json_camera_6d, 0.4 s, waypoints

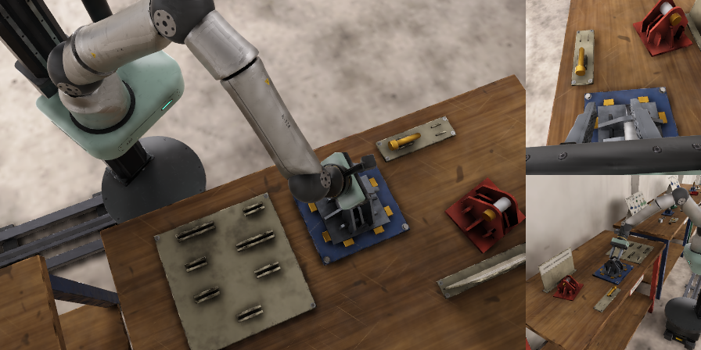R 232 10 969, 66 -1 75, 38 87 -31, 44. Camera 1045, 0 -34 -94
{"arm": {"position": [0.232, 0.010, 0.969], "rotation": [0.652, -0.492, -0.577, 0.378, 0.871, -0.315], "gripper": 0.044}}

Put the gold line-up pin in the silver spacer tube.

{"arm": {"position": [0.315, -0.085, 1.072], "rotation": [0.638, -0.492, -0.592, 0.379, 0.870, -0.314], "gripper": 0.044}}
